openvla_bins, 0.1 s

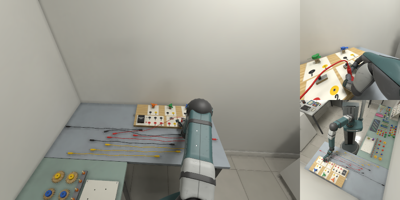R 247 179 1109, -36 12 92, 84 -39 38, 1, tips 19 35 106, 19 56 108, 6 45 63. Base. Camera 873, 0 -77 -63

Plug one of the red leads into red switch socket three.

128 128 127 128 128 128 0 128 128 128 128 128 128 128 128 128 128 128 128
